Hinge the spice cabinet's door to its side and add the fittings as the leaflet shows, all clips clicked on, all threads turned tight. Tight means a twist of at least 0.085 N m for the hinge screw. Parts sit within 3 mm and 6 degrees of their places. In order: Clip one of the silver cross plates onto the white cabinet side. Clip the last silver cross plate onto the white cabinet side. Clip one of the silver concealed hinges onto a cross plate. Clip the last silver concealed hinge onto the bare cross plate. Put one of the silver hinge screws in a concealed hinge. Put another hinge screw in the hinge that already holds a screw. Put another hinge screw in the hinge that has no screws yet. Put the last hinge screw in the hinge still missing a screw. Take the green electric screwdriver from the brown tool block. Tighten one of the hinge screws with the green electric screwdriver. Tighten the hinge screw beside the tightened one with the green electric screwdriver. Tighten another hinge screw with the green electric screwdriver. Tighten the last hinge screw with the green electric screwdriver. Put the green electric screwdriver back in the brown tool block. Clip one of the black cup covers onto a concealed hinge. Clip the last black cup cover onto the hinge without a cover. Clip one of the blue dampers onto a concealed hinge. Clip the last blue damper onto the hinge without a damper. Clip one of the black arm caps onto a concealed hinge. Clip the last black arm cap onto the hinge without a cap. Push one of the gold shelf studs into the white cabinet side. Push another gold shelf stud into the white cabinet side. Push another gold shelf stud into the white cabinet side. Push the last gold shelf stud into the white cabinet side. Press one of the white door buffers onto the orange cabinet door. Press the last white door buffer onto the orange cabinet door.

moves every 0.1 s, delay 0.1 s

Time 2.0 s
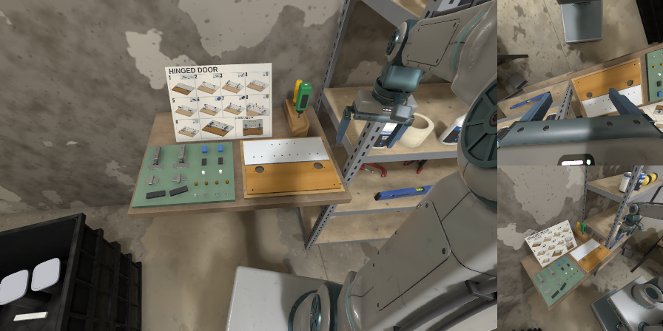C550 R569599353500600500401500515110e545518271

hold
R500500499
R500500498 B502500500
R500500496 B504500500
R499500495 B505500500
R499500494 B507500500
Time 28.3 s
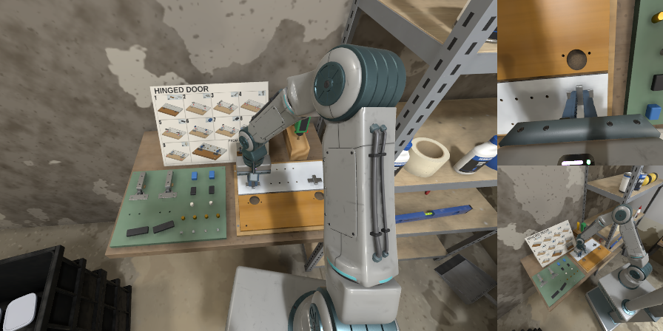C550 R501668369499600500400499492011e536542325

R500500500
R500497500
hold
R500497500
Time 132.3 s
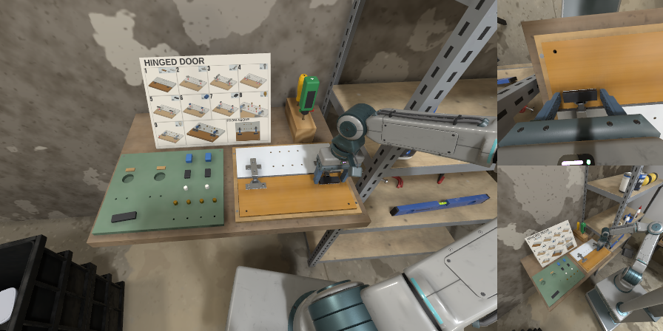C550 R560642355499600500400499491075e612555288

R484473497e492489498
R469472494e485485503
R455479491499499500500e479483511
R448489489e477485518
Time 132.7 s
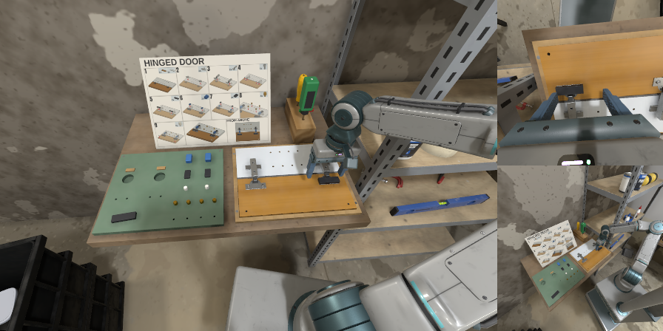C550 R552632353499600501400499491086e609551287

R445497489500498500500e474487523
R444499489e472488524
R444499488e469488525
R444499488500499501500e467489525
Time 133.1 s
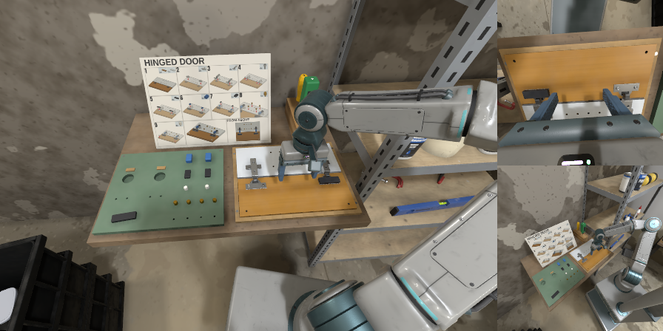C550 R530631348500600500401500489086e598545296

R444500489500498501500e465490525
R444500489e462492525
R444500489500499500500e460494525
R444500489500499500500e459495524
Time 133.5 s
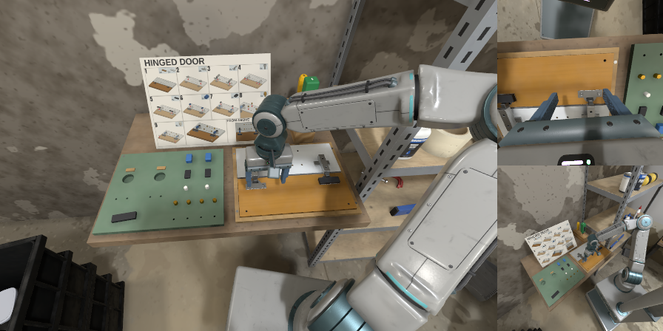C550 R507631343499600500401499487086e584541306

R444500489e458497522
R444499489500498501500e457498521
R444500488e456501520
R445500488e455503519
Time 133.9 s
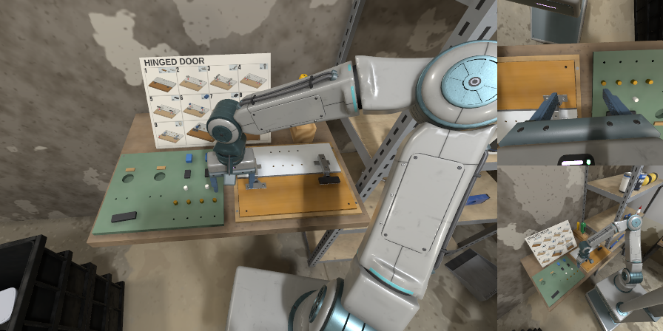C550 R485630338500600500401500485086e566539315

R445500488500499500500e454506517
R445499489500498500500e453507516
R444500489e453509514
R444500489500499501500e452511512
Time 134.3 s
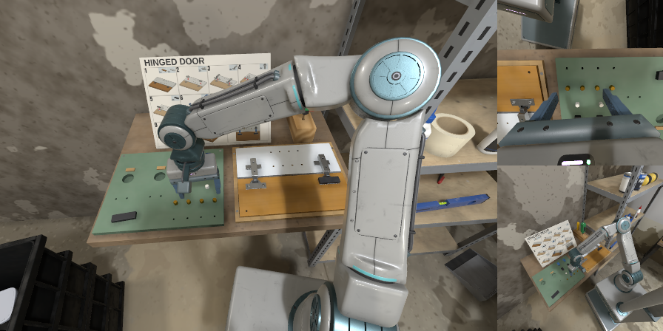C550 R462630334500600499401500483086e547541322

R444500488500499501500e452513510
R445500488e452515508
R445501488501498500500e451517505
R445502489e450519502
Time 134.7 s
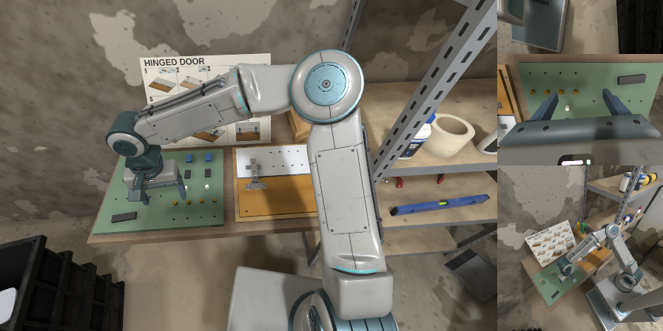C550 R439631329500600499402499482086e527546327

R445503488500498501500e450520499
R447507489500499501500e452522498
R455514491
R467519493
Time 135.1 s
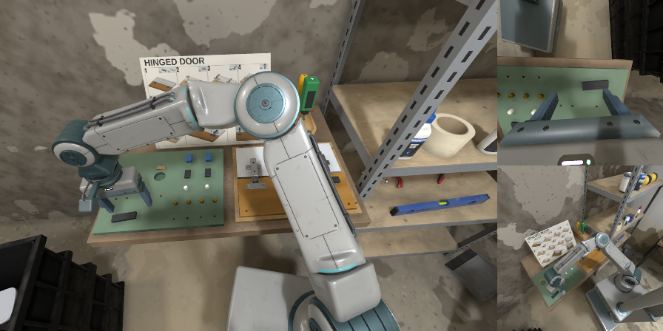C550 R417632324500600499402499480086e506555327

R482517496
R494511499
R500505501
R501502500500499500500
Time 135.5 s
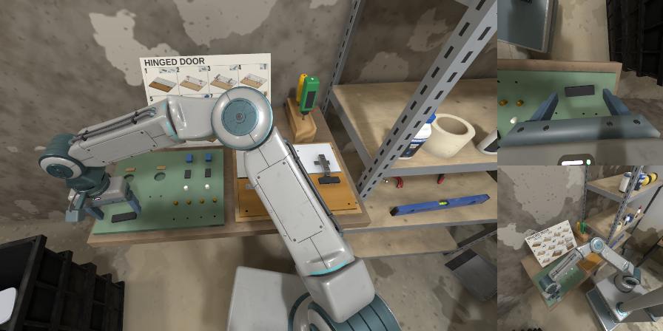C550 R411638322499600499402499480086e497561326

hold
hold
hold
Re500495496
Re497486487
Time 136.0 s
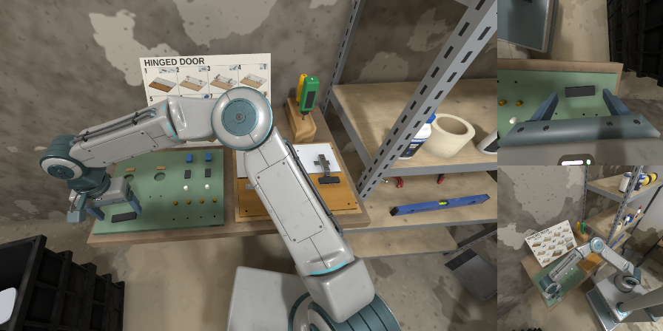C550 R411639322499600499402499479086e497561326

R500499500e495480479
Re494479476
Re493481476
Re493482475
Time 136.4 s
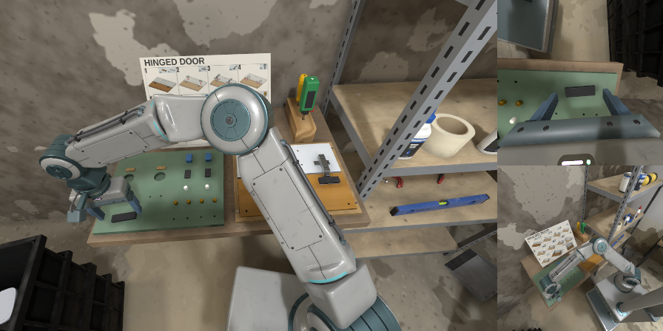C550 R411639322500600499402499479086e495554320

R500499500e492484475
Re492486476
Re492488476
R500499500e493491479
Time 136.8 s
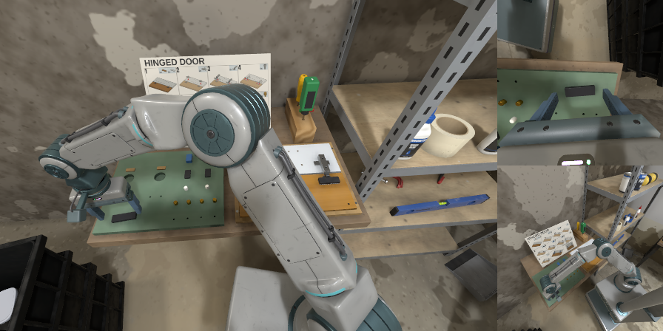C550 R411639322499600499402499480086e492548310

Re496495487
hold
R501500500
hold
hold
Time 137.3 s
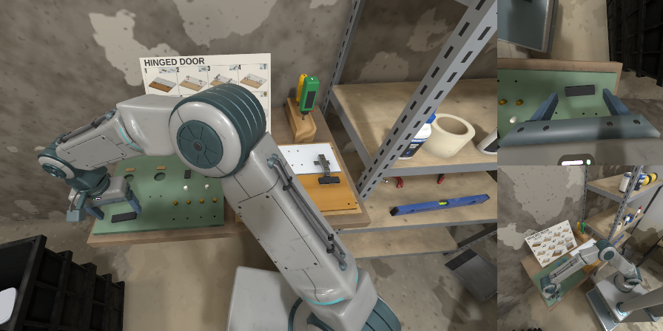C550 R411639322499600499402499480086e490545304

R501507500
R501513500
R500515500
R500511500
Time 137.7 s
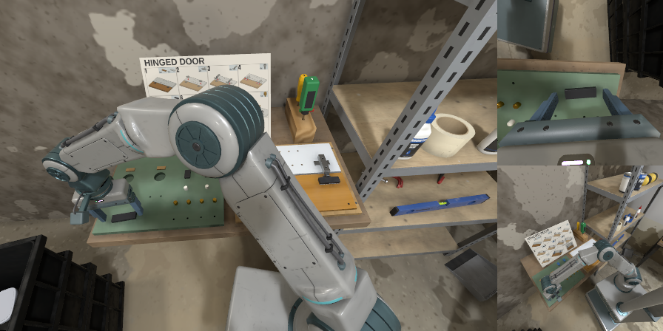C550 R411642322500600499402500480086e489546305

R500506500
R501503500
hold
R500500500500500500460
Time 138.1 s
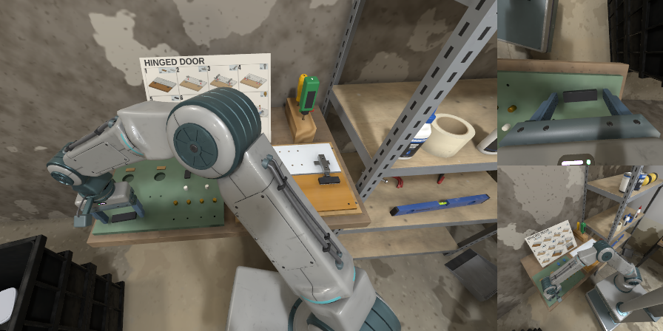C550 R411644322500600499402500479086e488547305

R500499500500500500460
R500500500500500500460
R500500500500500500490
R500500500500500500490
R500500500500500500490
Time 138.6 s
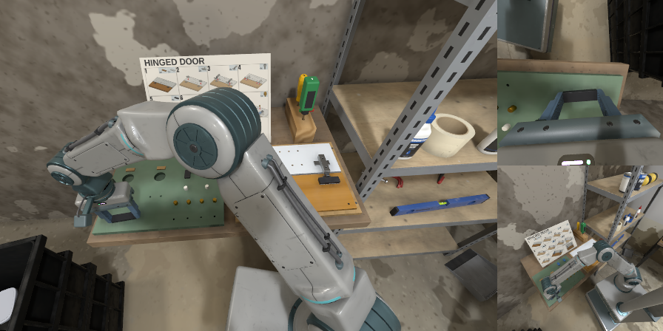C550 R411644323500600499402500480063e488547305

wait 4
R503488500
R508476502
R522470506500501500500
R537474510500502500500
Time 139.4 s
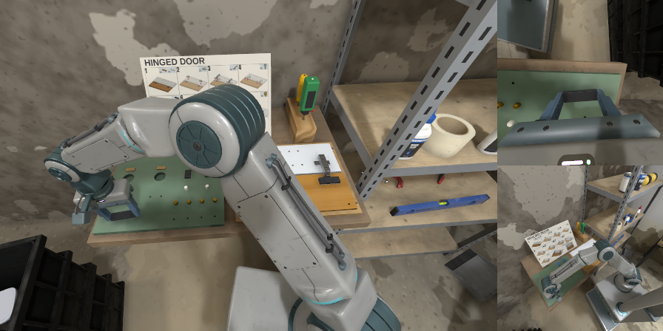C550 R412640323500600499402499480063e491545304

R547483514500502500500
R552491514500502500500
R553497515500502500500
R553499515500502500500
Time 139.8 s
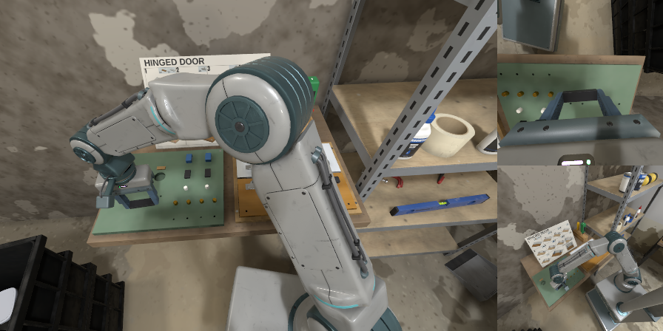C550 R429633328499600500402499482063e504535302

R554499515500502499500
R554500515500502499500
R554499515499502500500
R553499515499502500500
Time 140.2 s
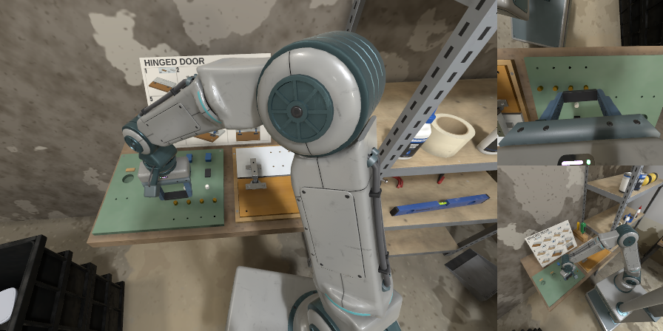C550 R451632334499600500401499485063e517528297

R553500515500502500500
R553500515500502499500
R554500514500502499500
R553500515500502500500
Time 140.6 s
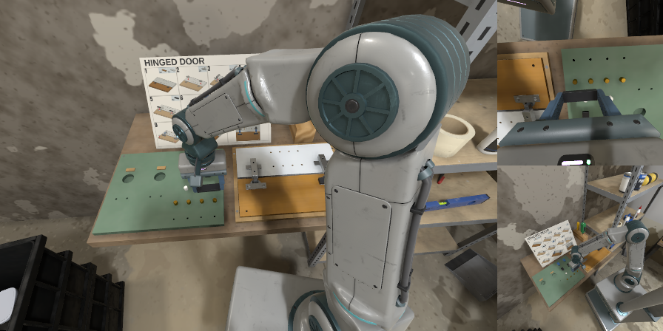C550 R472632340499600500401499488063e527524293

R553501515500502500500
R552503515500503500500
R545508512
R535512509
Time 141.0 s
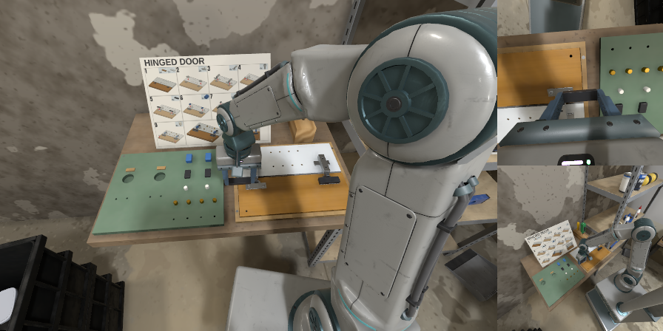C550 R494633347499600500400499491063e534522289

R520512506500500499500
R508509503
R501505500
hold
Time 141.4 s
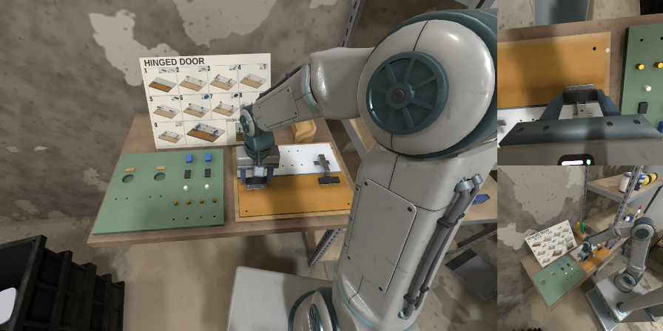C550 R503637349499600500400499492063e536522291

hold
hold
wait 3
R500505500
R500509500
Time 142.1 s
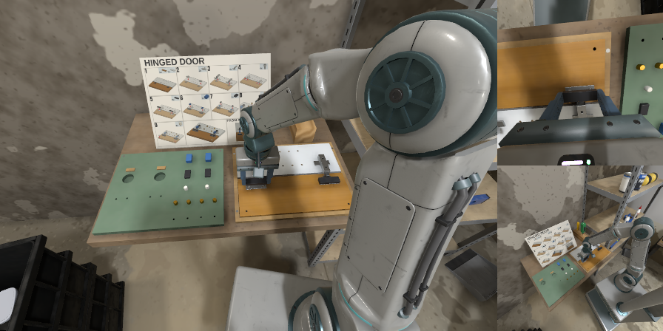C550 R503638349499600500400499492063e536522291

R500510501
R500508501
R500506500
R500505500
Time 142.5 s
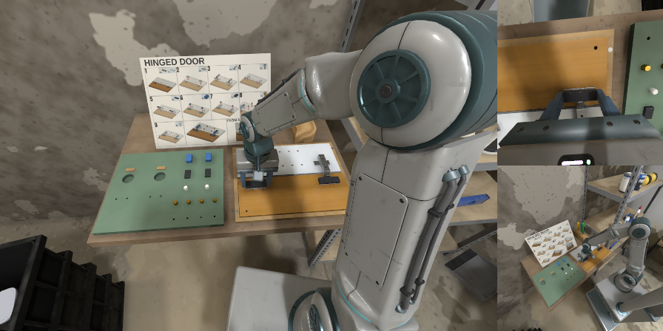C550 R503642350499600500400499492063e536523294

Re504501503
hold
hold
hold
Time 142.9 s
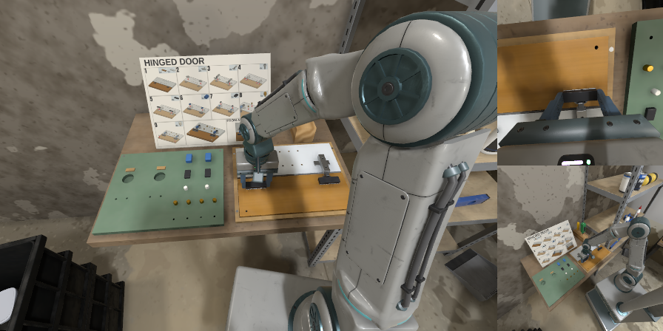C550 R503643350499600500400499492063e537524295

R500504500
R500507500
R500509500
R500512500
R500513500
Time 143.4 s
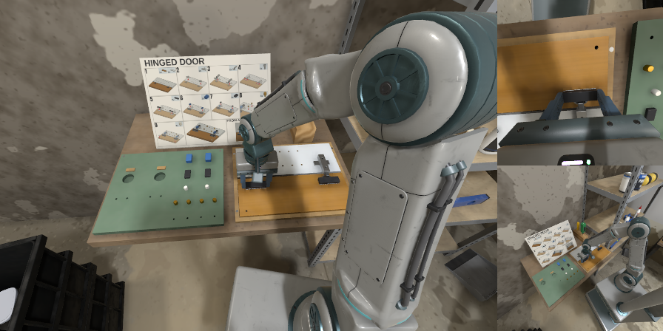C550 R503643350499600500400499492063e537524296

R500511500
R500508500
R500504500
R500500500
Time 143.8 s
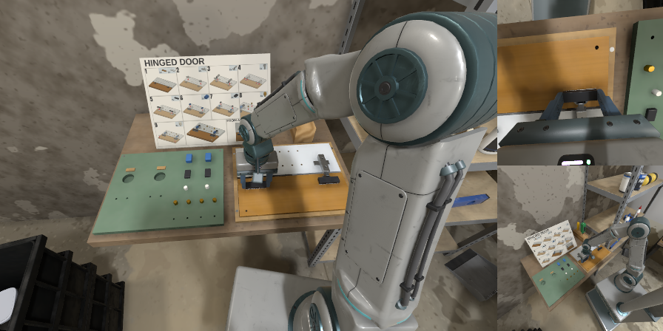C550 R503643350500600500400500492063e537524296

R500497500
R500496500
hold
hold
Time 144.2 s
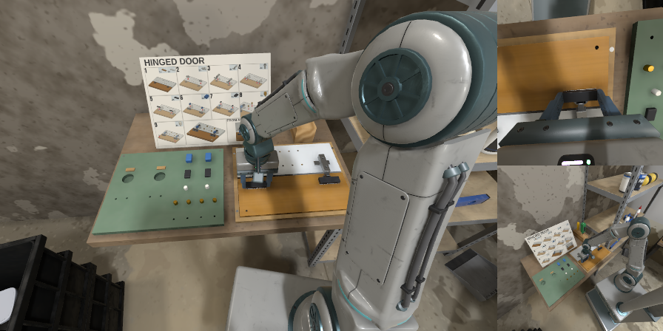C550 R503643350499600500400499492063e537524294

hold
R500500499
R500501499500500500512
hold
hold
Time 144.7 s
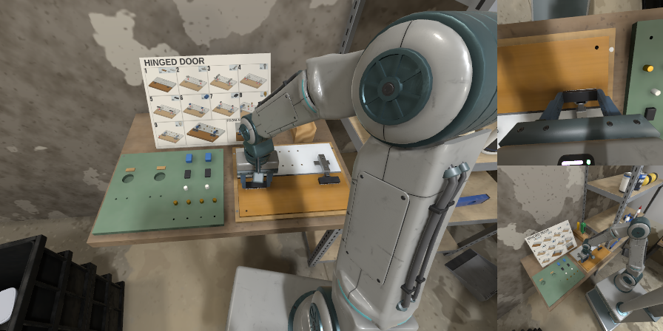C550 R503643350499600500400499492068e537524294

hold
hold
hold
R500492500
R498482502500500500463
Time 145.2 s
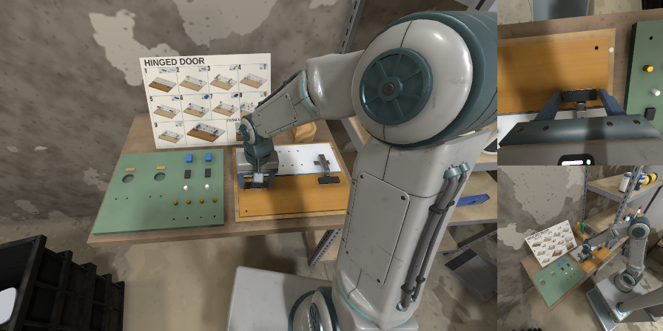C550 R503642349499600500400499492075e537524295

R487473510
R475472519
R463480527
R458490531
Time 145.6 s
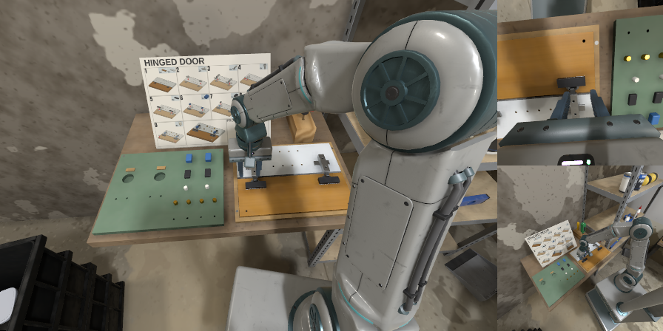C550 R497632355499600500400499492038e536523293

R455497534
R454500534
R454503533
R456506532
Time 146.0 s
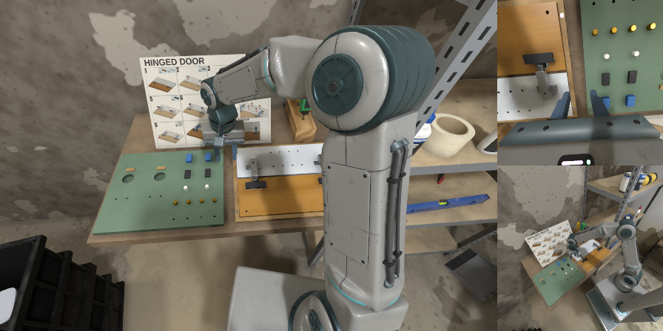C550 R478631368499600500400499492038e529530306

R463512528
R471515522
R483514512
R494510505
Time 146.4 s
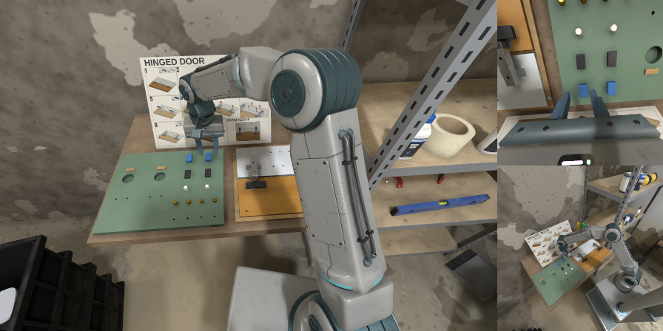C550 R464635378499600499400499492038e520541318

R500505500
hold
R500500500
hold
hold
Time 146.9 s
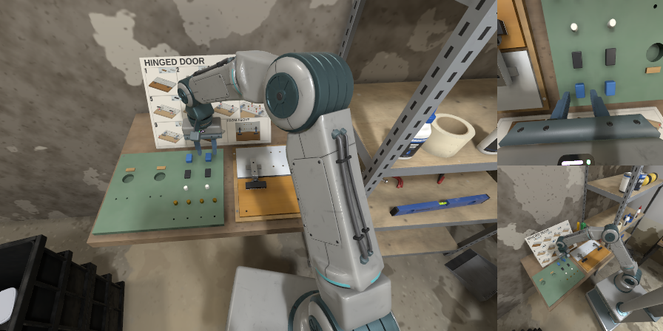C550 R463637379499600500400499492038e518542320

R500505500
R500510500
R500513500
R499511500
R499510499
